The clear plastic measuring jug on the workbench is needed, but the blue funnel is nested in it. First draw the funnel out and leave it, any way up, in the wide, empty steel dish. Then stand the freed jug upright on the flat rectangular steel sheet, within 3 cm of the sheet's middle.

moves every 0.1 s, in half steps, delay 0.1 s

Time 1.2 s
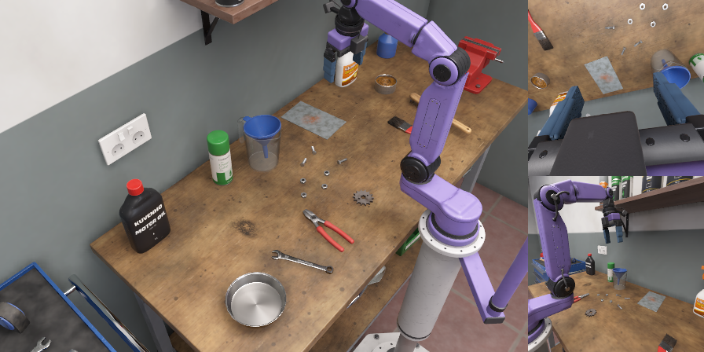C546 R544685518500599515422510438094e592650468

hold
R496506501498504501500
R487514500500510503500
R476524501499516506500
R466534502496524508500
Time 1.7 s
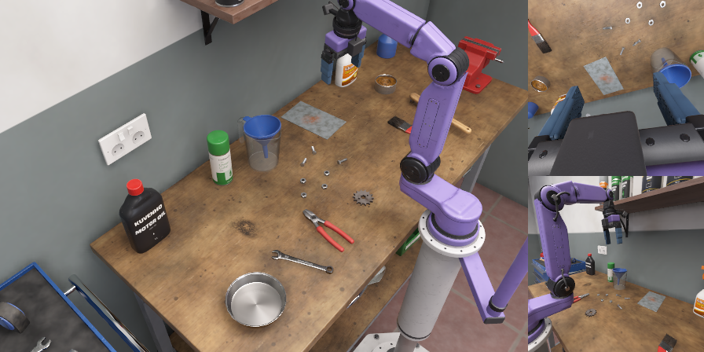C546 R542687518499599515419508442094e591650468

R458544502496530511500
R454548503496534511500
R454548503494534512500
R453548502496534514497
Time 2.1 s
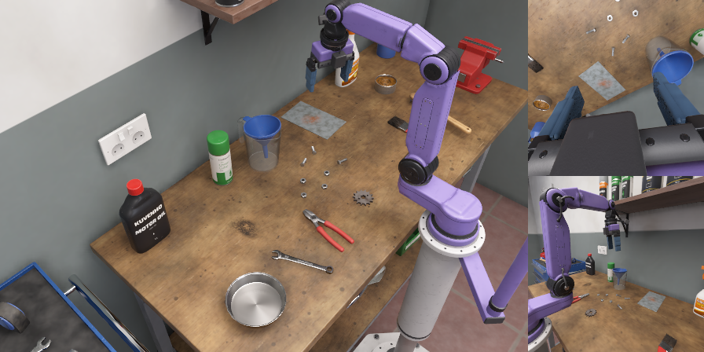C546 R533697519495599512407500463094e587650469

R453546502497534512500
R454544503496534511491
R457544504496534511500
R458544502497534512481
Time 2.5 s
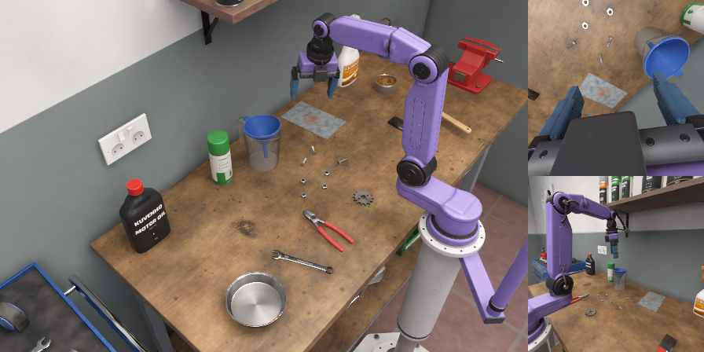C546 R522707519489599511401490488089e582651471

R460540504496534514500
R461538503494534512486
R464538503496534511500
R467536503497534512481
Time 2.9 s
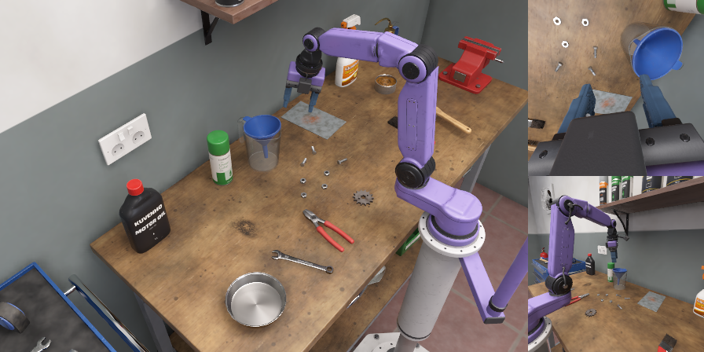C546 R514716520483598511403481515061e576651472

R470534504497534512500
R470532504496534511482
R473528501496532511500
R477526503496530511491
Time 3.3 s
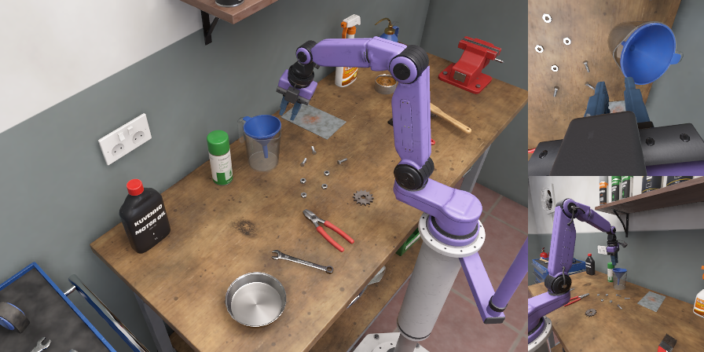C546 R507724521478597513412474540024e572652473

R481520502497524510500
R488514502498518507500
R493506501498510504500
hold
